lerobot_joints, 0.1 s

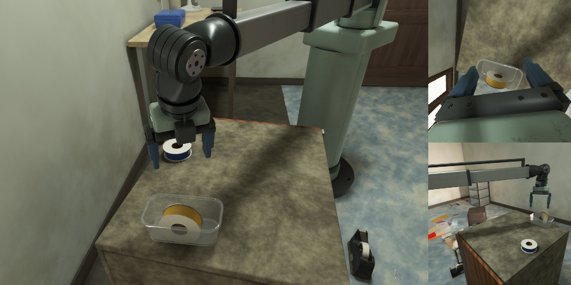R joints 77 91 313 313 -11 -98 -57, 256 -1079 161, -22 9 -97, 36 93 0, 94. Camera 640 -1311 484, -64 53 -55, 64 76 -2
{"j1.pos": 77.0, "j2.pos": 90.7, "j3.pos": 313.4, "j4.pos": 313.4, "j5.pos": -11.2, "j6.pos": -98.3, "j7.pos": -56.6, "grip.pos": 100}

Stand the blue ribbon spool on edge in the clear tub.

{"j1.pos": 76.5, "j2.pos": 90.1, "j3.pos": 304.5, "j4.pos": 304.5, "j5.pos": -18.6, "j6.pos": -99.9, "j7.pos": -63.3, "grip.pos": 100}
